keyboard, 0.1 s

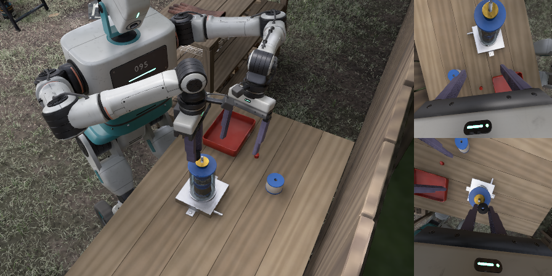R -33 799 667, 0 100 -1, -35 0 -93, 32. L 99 880 773, -18 95 -26, -83 0 55, 102. Base. Camera 1819, 0 74 67, 100 0 0

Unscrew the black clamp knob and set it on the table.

R> a17 f10 s7 x32 L> a15 s12 k3 e1 j2
